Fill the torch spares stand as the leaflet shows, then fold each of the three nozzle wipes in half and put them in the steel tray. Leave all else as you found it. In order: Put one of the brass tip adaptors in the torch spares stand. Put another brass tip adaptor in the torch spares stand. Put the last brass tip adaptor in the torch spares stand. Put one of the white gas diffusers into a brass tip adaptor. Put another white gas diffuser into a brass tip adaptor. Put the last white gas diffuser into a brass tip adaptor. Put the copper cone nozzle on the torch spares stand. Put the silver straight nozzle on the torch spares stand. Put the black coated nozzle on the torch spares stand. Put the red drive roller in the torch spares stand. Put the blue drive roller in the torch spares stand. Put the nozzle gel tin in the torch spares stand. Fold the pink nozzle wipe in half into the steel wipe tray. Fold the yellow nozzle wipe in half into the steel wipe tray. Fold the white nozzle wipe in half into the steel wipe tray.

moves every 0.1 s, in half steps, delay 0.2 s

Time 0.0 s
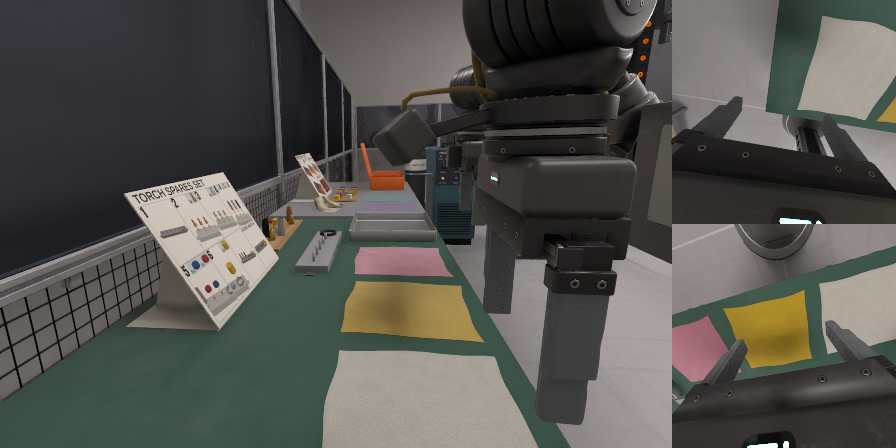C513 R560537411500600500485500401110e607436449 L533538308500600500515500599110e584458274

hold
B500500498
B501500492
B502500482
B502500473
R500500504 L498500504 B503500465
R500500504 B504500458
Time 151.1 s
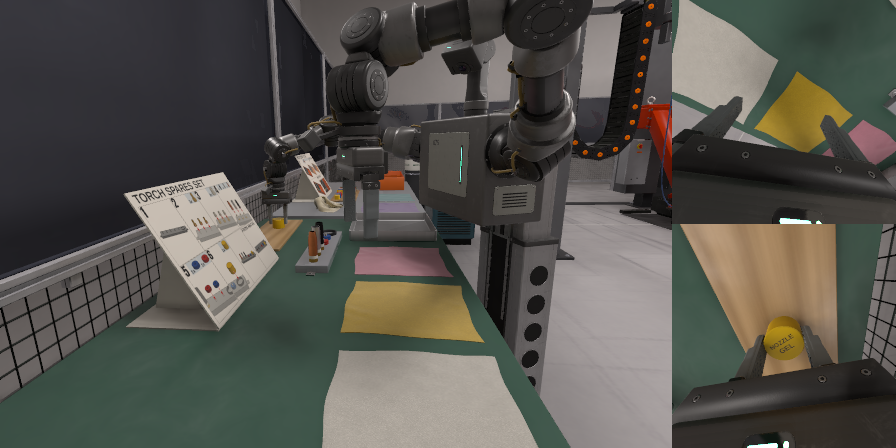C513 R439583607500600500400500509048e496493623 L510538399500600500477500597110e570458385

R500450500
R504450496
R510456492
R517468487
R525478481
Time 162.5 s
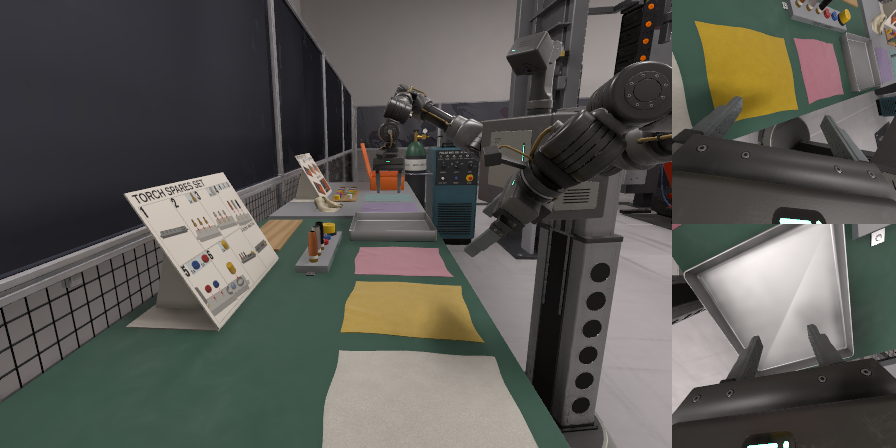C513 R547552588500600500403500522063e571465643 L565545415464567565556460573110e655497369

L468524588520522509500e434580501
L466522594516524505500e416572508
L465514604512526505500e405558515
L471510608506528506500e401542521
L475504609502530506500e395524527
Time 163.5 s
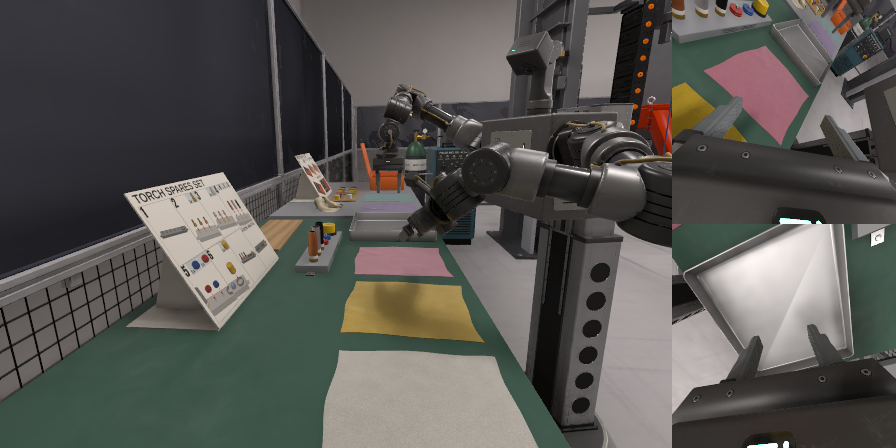C513 R547552588500600500403500522063e571465643 L551553466496548588587459527110e612526377

L504498574475530511500e411434556
L505500562473530511500e417426558
L504500550471528511500e429418563
L504502536469524514500e443416565
L499502524467522514500e453410562
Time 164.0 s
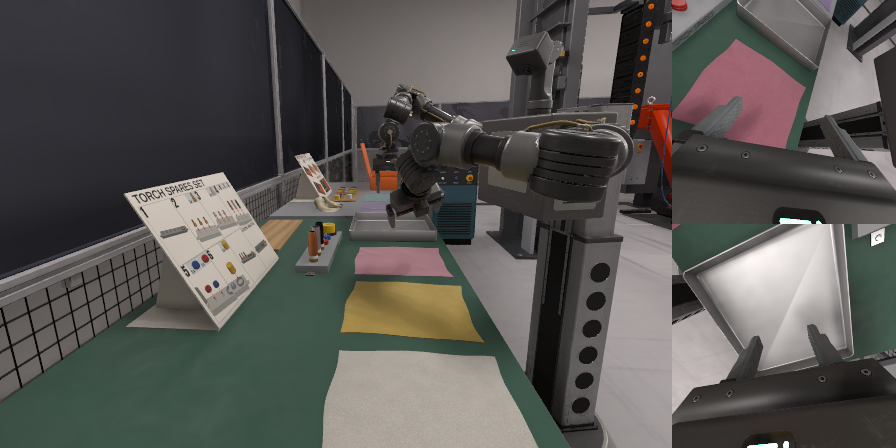C513 R547552588500600500403500522063e571465643 L551553487515564575595470506110e587511391

L497502514467520514500e461410566
L494500504465518514500e471412563
L492498494465514514500e481416561
L487496489467512516500e491416559
L487494483469510516500e497424556
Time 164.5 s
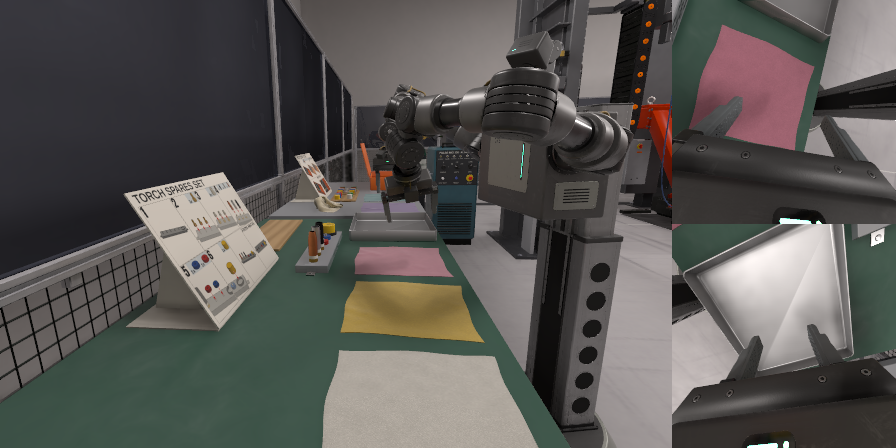C513 R547552588500600500403500522063e571465643 L550554493519585549598482494110e575489408

L485490479471508513500e501430556
L483486477473506513500e504434552
L483486475475504513500e508440548
L485486475477502511500e510450542
L487486477478502509500e510456540
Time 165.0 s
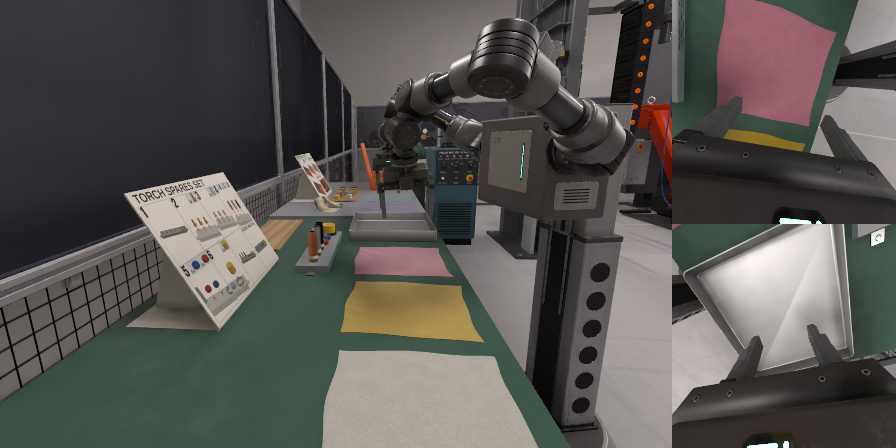C513 R547552588500600500403500522063e571465643 L547552489511596524599491489110e574469422

L489486479482502509500e510464534
L491486482484502507500e509470526
L493488486488500507500e509476522
L494492490492500504500e507484514
L496496494e504490508
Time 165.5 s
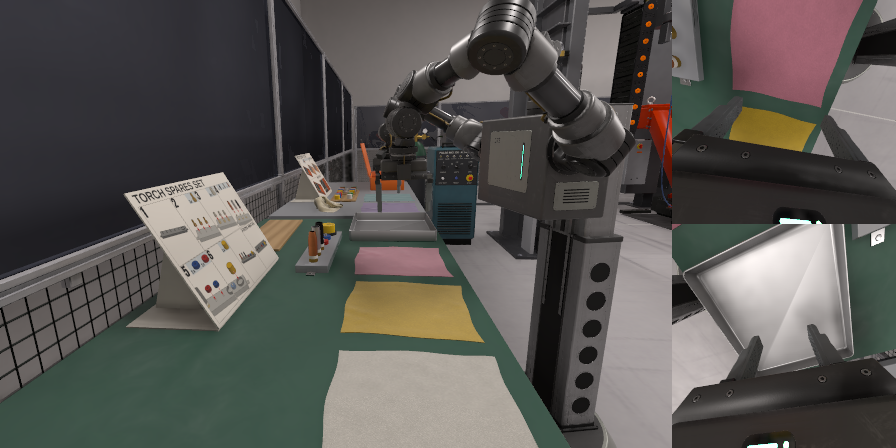C513 R547552588500600500403500522063e571465643 L543548483502600504599498488110e577458431

Le502496504
hold
hold
hold
hold
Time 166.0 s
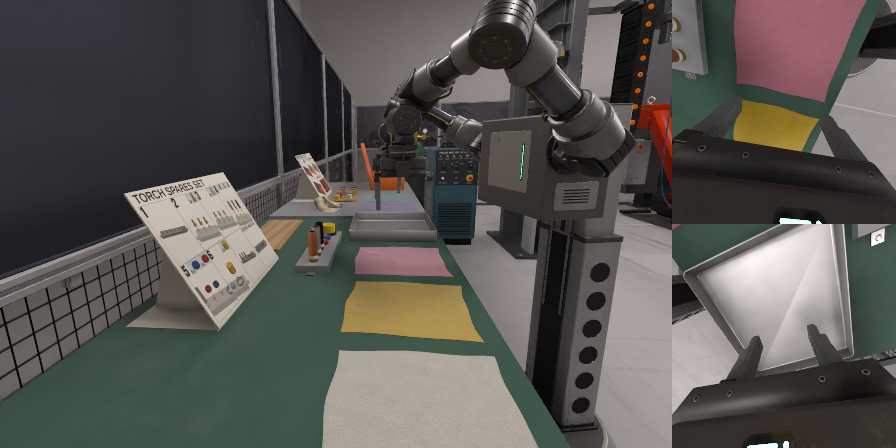C513 R547552588500600500403500522063e571465643 L542547481500600500599500488110e578456434

R502502490500500500493 L502504500500500500460
R501506476 L502508498498500500460
R500510458500498500500 L500514498500500500460
R501514442500496500500 L500520498500500500460
R500518424500496500500 L500526498500500500466
R502522412500496500500 L502532498
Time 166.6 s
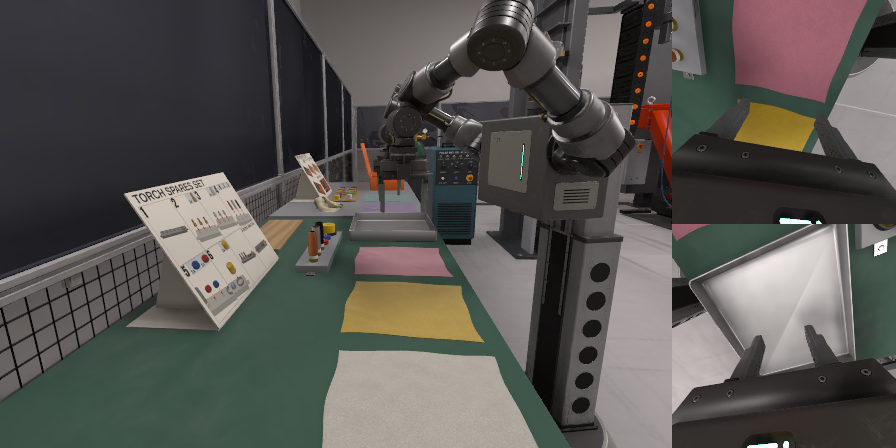C513 R547553582500600500402500521056e568465639 L542549481500600500599500488083e577457434

R501522402500494500500e458498408 L502536498
R501524400 L502540496
R503524398498496500500 L502546496500500502500
R503524400498494500500 L502552498
R502522406 L500554498
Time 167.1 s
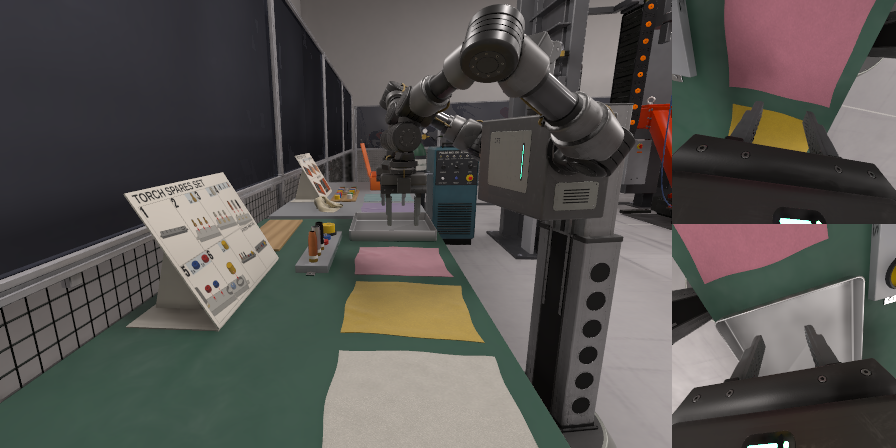C513 R548559558500600501402500518056e557465617 L543558481500600500599500488056e574462433

R502522412498496502500 L500556498
R502522426498496502500e488512426 L502554498
R503524440500496500500 L502552500
R500530456500498500500 L500546500e484528511
R500540468 L500544502
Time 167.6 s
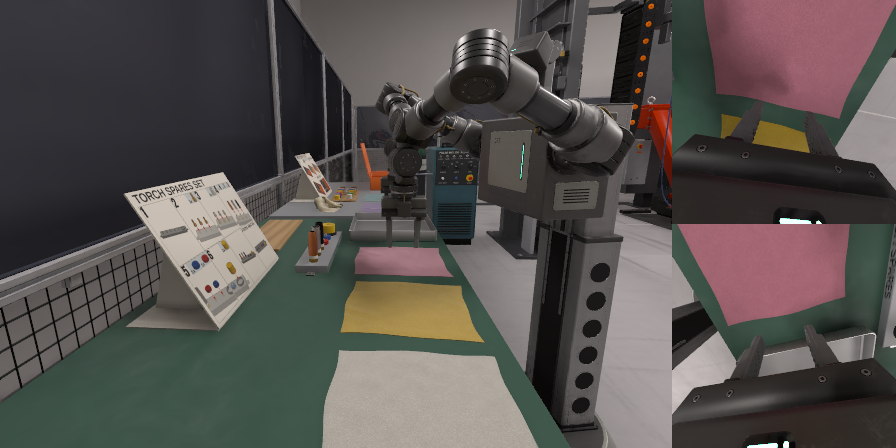C513 R548565535500600500401500513056e551469593 L543573480500600500599500488056e568472432

R501548478498498500500 L500538502
R499556488 L500532500
R500560494 L500526498
R500560500 L500522500
R500546500 L500516502
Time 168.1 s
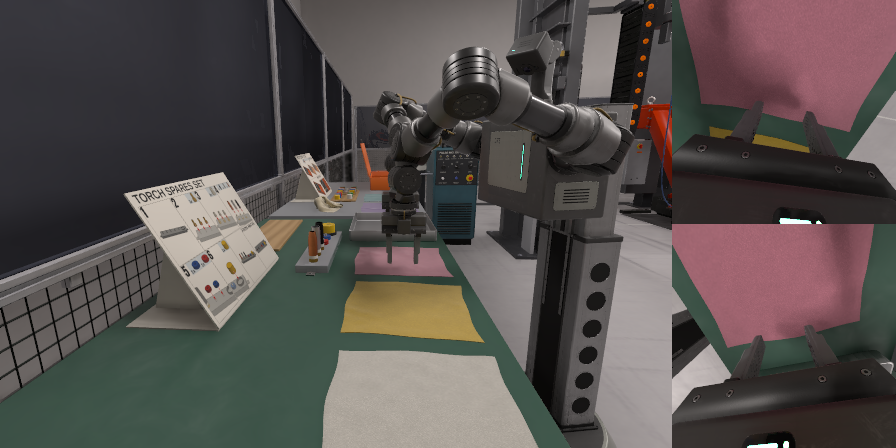C513 R548578529500600500401500512056e548478584 L543583480500600500599500488056e565479434

R502532500 L500512502
R502516500
hold
hold
hold
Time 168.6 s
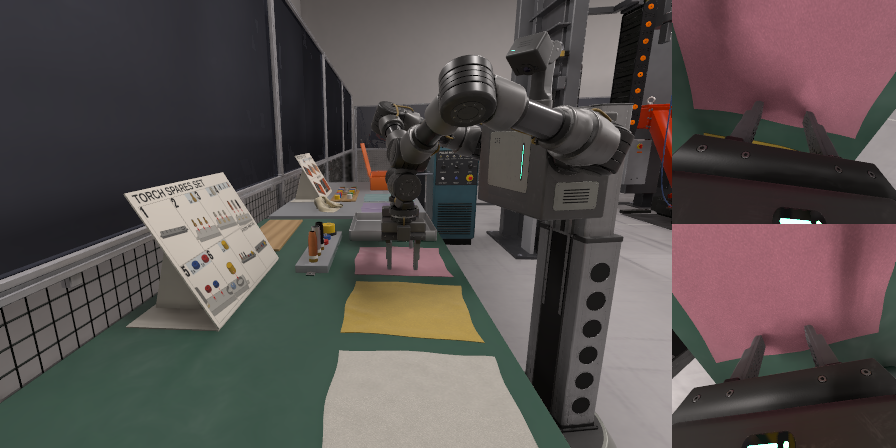C513 R549587528500600500401500512056e545486582 L543587480500600500599500488056e563482434

hold
R496500502 L500502500
R494502502 L500504498
R494504502 L498506498
R496504502
R496502502 L500502500
hold
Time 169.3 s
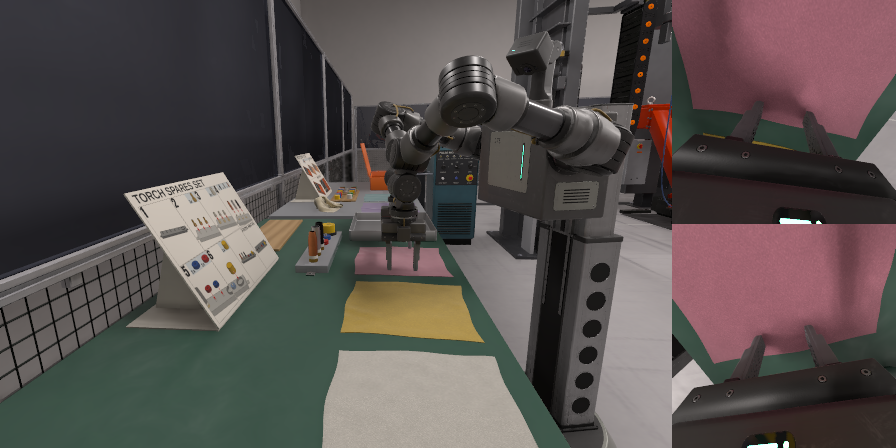C513 R548587529500600500401500512056e545486582 L542587480500600500599500488056e563482434

hold
L500500500
hold
R502502500 L500502500
R502504500 L500504500
R500506500 L500506500
R500506500 L500506500
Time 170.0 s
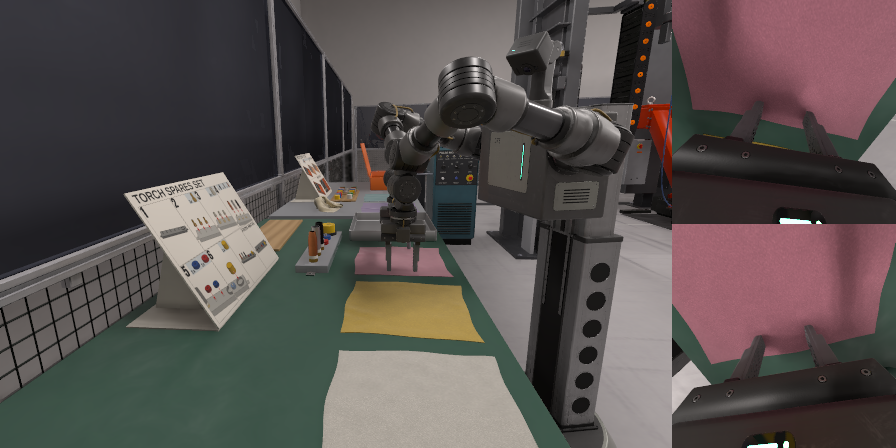C513 R547588529500600500401500512056e545487582 L542588480500600500599500488056e563483434

R500506500 L500506500
R500506500 L500504502
R500506502 L500506500
L500506500
hold
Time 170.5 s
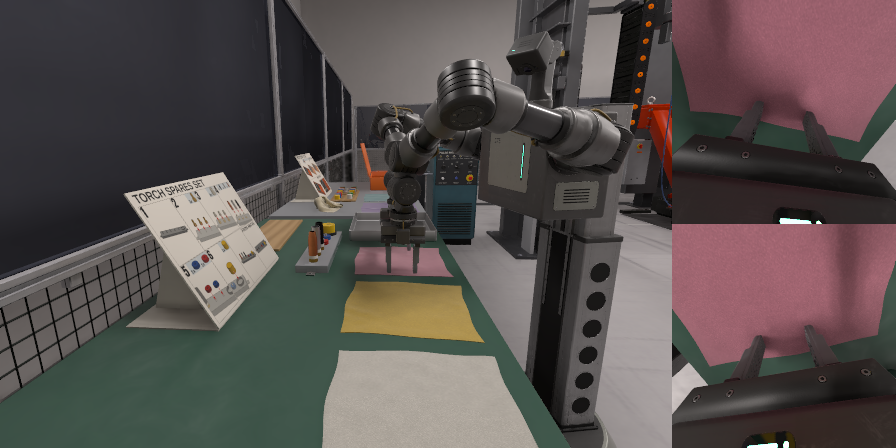C513 R547589529500600500401500512056e545488582 L542589480500600500599500488056e563484434

R500506500502500500500
hold
hold
R500506500500500500497 L500506500500498498497
L500504500
